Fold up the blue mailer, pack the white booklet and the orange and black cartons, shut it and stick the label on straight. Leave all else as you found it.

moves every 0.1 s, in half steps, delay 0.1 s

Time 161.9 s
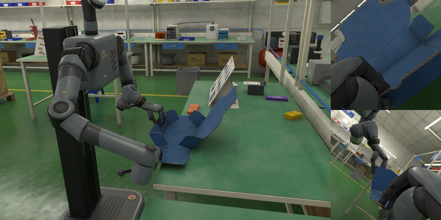C520 R487649506512576563514436575003t517540621i525560624m506561623r486558620e409586480 L492643582529595494407530521000t517462623i524448624m506447624r487448621e443615679

R506428541465500507500t502514495m500496499
R508434547463500506500t502516494i499487495r500498499
R509442547465500507500t502518493i499487495m500497499r500498499
R508452549465498507500t503519492i499487495m500497499
R508462549466498505500
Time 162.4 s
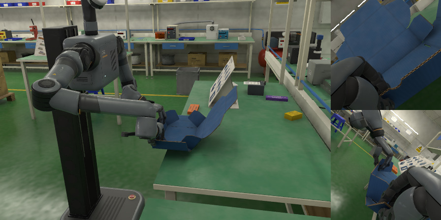C520 R489631516505595531518469593000t516541621i524556623m506557622r487556619e404560471 L492643582529595494407530521000t517462623i524448624m506447624r487448621e443615680

R508468549466500505500i499486494m500496499 Lr500506497
R508472549465500507500
R510478550465500507500
R510484550466500505500
R510488550466500505500e552518504
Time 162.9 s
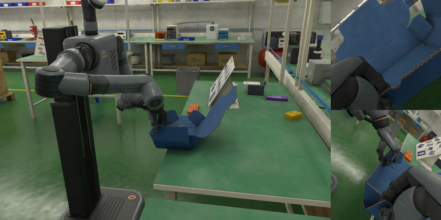C520 R491623526500600501518499598000t516542621i524556623m506557623r487556619e410554470 L492643582529595494407530521000t517462623i524448624m506448624r487449621e443615680

R510492550465500507500e565528509
R512496551465500507500
R512500551465500507500
R512506551465500507500
R513510549465500507500
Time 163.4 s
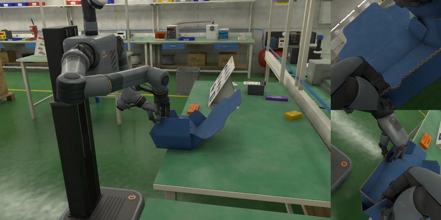C520 R494620538494595470518531593000t516542621i524556623m506557623r487556619e427562473 L492643582529595493407530521000t517462623i524448624m506448624r487449621e443615680

R511512548465500507500
R511512544466498505500
R508510529478498504500
hold
hold
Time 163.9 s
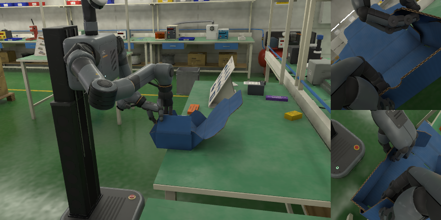C520 R496622549490582444515557581000t516542621i524556623m506557623r487557620e448570484 L492642582529595493407530521000t517462623i524448624m506448624r487449621e443615679

hold
hold
R497500476515500497500t503512495i499490496
R492496453531500496500t501504499i500497499m500499500r500499500
R487496442539500495500t500499500i500501500m500501500r500501500
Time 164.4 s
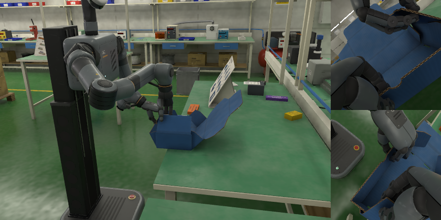C520 R496621548491584447516554583000t516542621i524556623m506557623r487557620e445569482 L492642582529595493407530521000t517462623i524448624m506448624r487449621e443615679

R487500442539498493500t500499500i500501500m500502500r500502500
R489502443539498495500t500499500i500502500m500503500r500503500
R489500443539500495500t500499500i500503500m500503500r500503500
R490504441539500495500t500492500i501507500m500507500r499506500
R490506441537500494500t501482501i501513501m500512501r499510501
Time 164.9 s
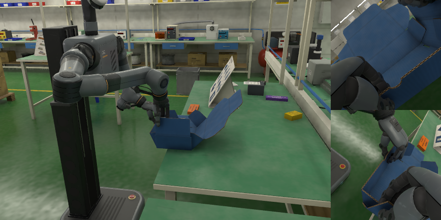C520 R493621534496598481518520596004t516539622i525559624m506560623r486560620e420558471 L492642582529595493407530521000t517462623i524448624m506448624r487449621e443615680

R490504441535500493500t501477501i502517501m500517501r499516501
R490496441532500494500t501481501i501516501m500515501r499512501 Lt505474488r500505498
R491474439525500495500t500489501i501510500r499512500
R494456436520500497500
R502466422523500498500m500502500
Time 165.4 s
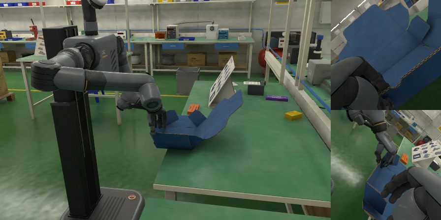C520 R490619519503599511518488598048t517514623i526579625m506579624r485577621e406547470 L492642582529595493407530521000t517462623i524448624m506448624r487449621e443615679

R510490406531498496500e501532498
R519522406534498495500
R524550418537500494500
R525578439537500494500
R525596461534500495500
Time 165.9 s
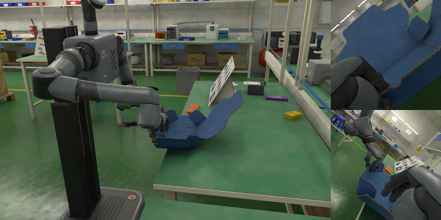C520 R493619497508592539517460590052t517513624i527581625m506581624r484581621e408559471 L492642582529595493407530521000t517462623i524448624m506448624r487449621e443615680

R518610482529498497500
R511608497521498498500
R505570503512500499500
hold
R501502503
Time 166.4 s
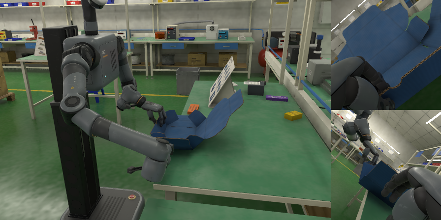C520 R497643492511579561514438577052t517513624i527581625m506581624r484581621e423583480 L492642582529595493407530521000t517462623i524448624m506448624r487449621e443615679

hold
R502500505e502494496
R512498524500496500500e505496498
R523492548500494500500e508504502
R525482556503494499500e505504503
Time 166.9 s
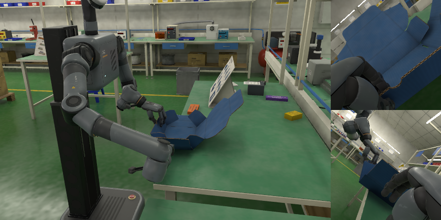C520 R498644494511579560514439578052t517513624i527581625m506581624r484581621e424582480 L492642582529595493407530521000t517462623i524448624m506448624r487449621e443615680

R520474553507496499500
R515466550509498500500
R510462550509500500500
R508460551508500497500
R507464553507500499500
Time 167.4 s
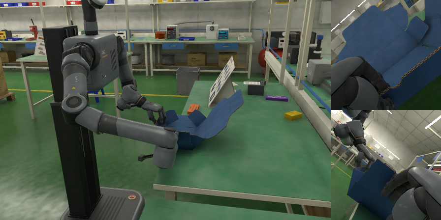C520 R504636508509576565511435575052t517513624i527581625m506581624r484581621e423583480 L492643582529595493407530521000t517462623i524448624m506448624r487449621e443615679

R510468555507500499500e493496496
R511472557e497496496
R509480561503500499500e497502501
R508488563504500500500m500501501e500508504 L502500501499500502500
R508494556 L504500500501500507500
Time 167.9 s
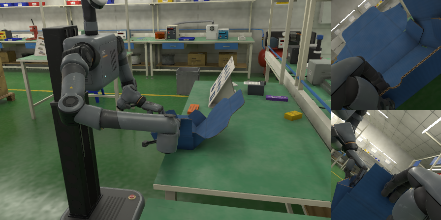C520 R506628524509573568511431572051t517513624i527581625m506581624r484581621e420582479 L492643582529595493407530521000t517462623i524448624m506448624r487450621e443615679

R509496545 L508498497503498515500
R506500528i500501500 L513498496505498525500
R503504517 L517498497505498534500
R501506512 L518498496506496537500
R503506511m500500499 L520498497508496538500
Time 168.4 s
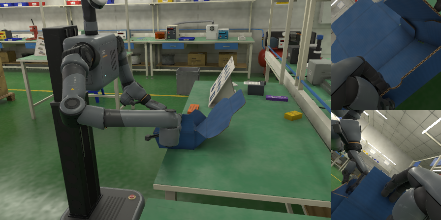C520 R508627534510571569510430571052t517513624i527580625m506581625r484581621e421584480 L494642582512599497403512521000t517462623i524448624m506448624r487450620e445617675

R503508511i500501500 L520498497508498538500
R503508513501500498500 L520500497506498537500
R503510517503500499500 L518500496506498537500
R502512521504500500500 L516498495507498535500
R503516524 L511498497504498522500
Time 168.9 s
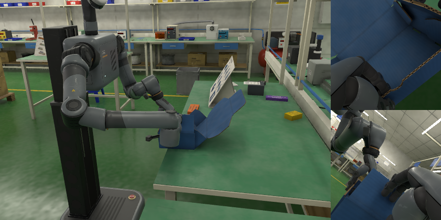C520 R509629538510570571510429569051t517513624i527580624m506581624r484581621e422587482 L498642581474597504405474518000t517462623i524448624m506448624r487450621e451618660

R502516521503500499500i500503501
R501510516
Rm500500501
R499502502
Ri500499500 L501500498
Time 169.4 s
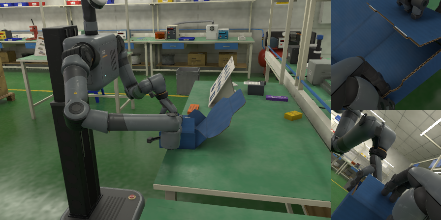C520 R509631541510568572510427568052t517513624i527583625m506580624r484581621e423589484 L499641581469595505407468517000t517462623i524448624m506448624r487450621e452618658

Rt500503500m500498501r500497500
R501504498500500500500t500509500i499493500m500493501r501492500
R502506496t500512500i499488499m500488500r501488500
R503508495t500510500i499488500m500489500r501490500
R503508495t501504499i500500499m500498499r500499500
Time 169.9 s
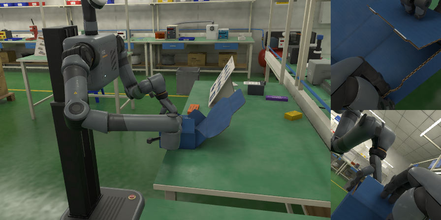C520 R509631541510568573510427567037t517520624i526572625m506575626r485570621e423589484 L499641581469595505407468517000t517462623i524448624m506448624r487450621e452618658

R504508497500500500500t501503499i500503500
R504508497t501508498i500497499m500495498r500500501
R505508496r501494500 L500500500501500503500m500505498r500503498
R505508496500500500500
R503510495
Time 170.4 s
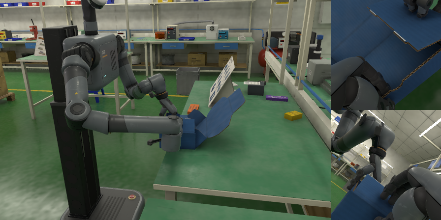C520 R510632540510567573509426567031t518526623i526573625m506574624r486568621e424590485 L499641581468595505407468517000t517462623i524448624m506448624r487450620e452618658

R503510495m500495500r500499500
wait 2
R503506499t499502500i500496499r500502500
Ri500496499 Lt504473487m500506497r500502499
Rt500501500i500497500r500499500
R503508499i500497500m500495499
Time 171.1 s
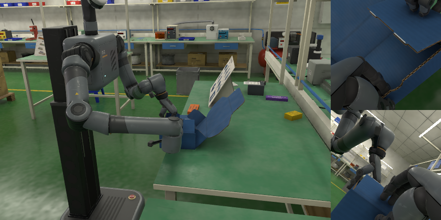C520 R510633539510567574509426566027t517529622i526571624m506574625r486568621e424590485 L499641581468595505407468517000t517462623i524447624m506448624r487449620e452618658

R502510501
R502512501r500499500
Rm500495499
hold
R502510501
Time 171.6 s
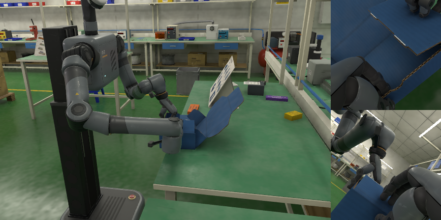C520 R510633539510567574509426566026t518530622i526571625m506574625r486566621e425591485 L499641581468595505407468517000t517462623i524447624m506448624r487449620e452618658

hold
hold
R503512499 Lt503475489r500502499
Lt501487496i499507498m500503499r500501500
R502510501 Lt500501500i500499500m500499500r500499500
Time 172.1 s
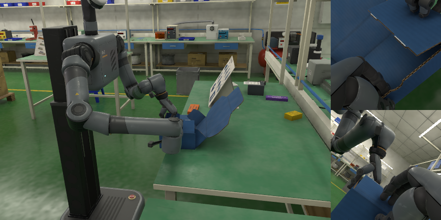C520 R510634539510567574509426566026t518530622i526571625m506574625r486566621e425591485 L499641581469595505407468517000t517462623i524447624m506448624r487449620e452618658

R502510501r500499500
R502512501 Lt500501500i500499500m500498500r500498500
Lt500501500i500498500m500498500r500498500
Lt500503500i500497500m500497500r500496500
R502512501 Lt500509500i501490500m500490500r499493499
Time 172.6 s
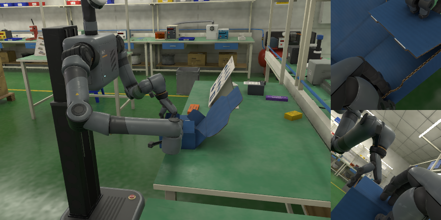C520 R510634539511567574509425566026t518530622i526571625m506573625r486566621e425591486 L499641580468595505407468517003t517465623i524444625m506445625r487447620e452618658

Lt500514500i501485499m500489499r499488500
R502514501 Lt500517500i501485500m500486500r499484501
Lt500511500i501487500m500487500r499488501
Lm500490500r499489501
Lm500494500r499493500
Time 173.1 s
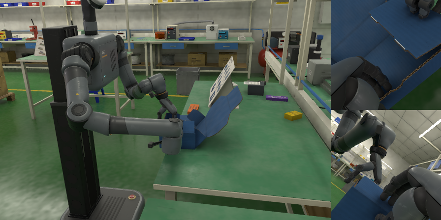C520 R510634539511567574509425566026t518530622i526571625m506573625r486566621e425591486 L499641580468595505407467517037t517482624i526427625m506429624r485430621e452618658

hold
hold
Lr500499500
hold
L507490499e512496499
L513474497
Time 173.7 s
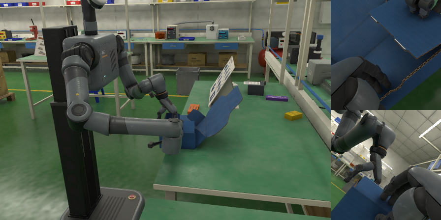C520 R510634539511566574509425566026t518530622i526571625m506573625r486566621e425591486 L499641581468595505407467517044t517483624i526423625m506423624r485423621e452618658

L519456498500504500500
L527440500500508500500e549482496
L529446508497518501500e554476517
L530466520494528499500
L527480527492534498500
